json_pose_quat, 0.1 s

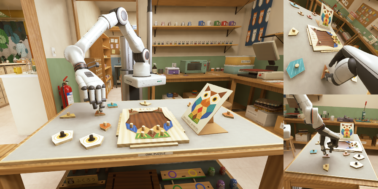R 448 -466 878, 1 0 -100, 94 35 0, 15, tips 22 41 177, 22 93 179, 9 62 105, -14 57 94, -30 55 85. Base. Camera 1107 -564 1119, -85 45 -27, 48 88 -1
{"arm": {"position": [0.448, -0.466, 0.878], "rotation": [0.004, 0.571, 0.821, 0.000], "gripper": 0.015, "thumb": [0.022, 0.041, 0.177], "index": [0.022, 0.093, 0.179], "middle": [0.009, 0.062, 0.105], "ring": [-0.014, 0.057, 0.094], "little": [-0.030, 0.055, 0.085]}, "base": [0.000, 0.000, 0.000]}

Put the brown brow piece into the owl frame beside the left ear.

{"arm": {"position": [0.448, -0.464, 0.869], "rotation": [0.005, 0.571, 0.821, -0.001], "gripper": 0.008, "thumb": [0.022, 0.046, 0.177], "index": [0.022, 0.086, 0.179], "little": [-0.030, 0.056, 0.084]}}
